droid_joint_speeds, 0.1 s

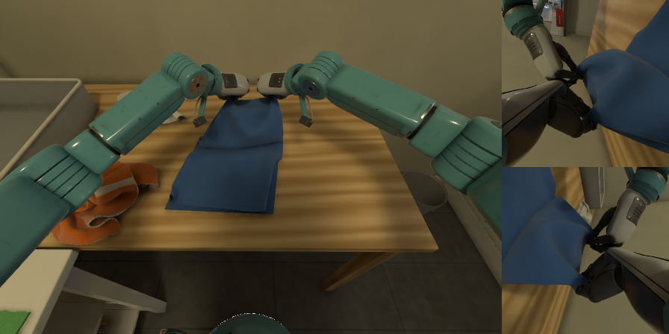R joints 80 22 -74 73 48 -39 -26, 713 -66 148, 65 -17 -74, 32 94 7, 0, tips 14 37 124, 22 51 126, 2 49 126. L joints 70 15 -54 71 42 -48 -40, 712 53 146, 66 15 -74, -30 95 -7, 1, tips 14 -33 125, 22 -49 125, 8 -49 126. Torso joints 261. Base. Head 0 53. Camera 161 0 527, 61 0 -79, 0 -100 0

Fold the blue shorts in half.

[0.00, 0.00, 0.00, 0.00, 0.00, 0.00, 0.00, 1.00, 0.000, 0.000, 0.000, 0.000, 0.000, 0.000, 0.000, 0.000, 0.000, 0.00, 0.00, 0.00, 0.00, 0.00, 0.00, 0.00, 1.00, 0.000, 0.000, 0.000, 0.000, 0.000, 0.000, 0.000, 0.000, 0.000, 0.000, 0.000, 0.000, 0.00, 0.00, 0.00]
